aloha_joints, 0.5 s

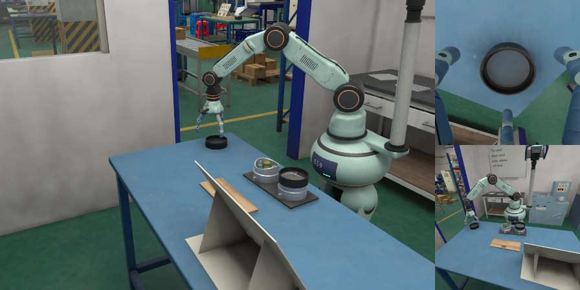R joints 48 45 82 5 50 39, 386 -434 87, 0 1 -100, -1 -100 -1, 132, tips 0 -74 146, 64 37 146, -64 37 146. Torso joints 312. Base. Camera 1201 1089 749, -44 -81 -39, -88 48 0
[0.839, 0.779, 1.439, 0.093, 0.881, 0.686, 0.93, 0.000, -0.074, 0.146, 0.064, 0.037, 0.146, -0.064, 0.037, 0.146, 0.312, 0.000, 0.000, 0.000]

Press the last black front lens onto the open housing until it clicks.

[0.846, 0.800, 1.442, 0.093, 0.851, 0.677, 0.92, 0.000, -0.073, 0.147, 0.062, 0.035, 0.147, -0.062, 0.036, 0.147, 0.312, 0.000, 0.000, 0.000]
